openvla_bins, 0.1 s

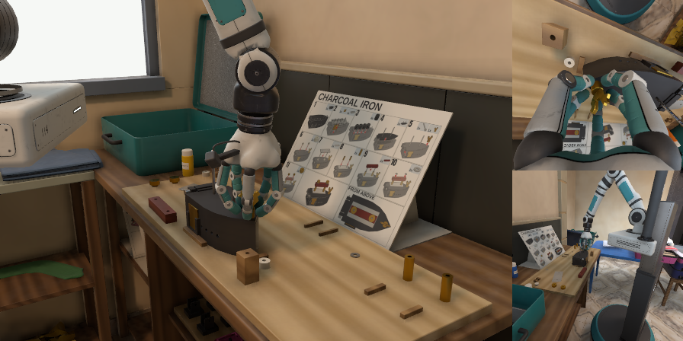R -13 65 871, -7 91 40, 8 -39 92, 28, tips 0 -22 147, 21 -7 146, 13 18 147, -13 18 147, -21 -7 147. Base. Camera 428, -1 -96 -29

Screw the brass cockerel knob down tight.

128 128 128 131 91 111 46 128 128 128 128 128 128 128 128 128 128 128 128 128 128 128 128 128 128
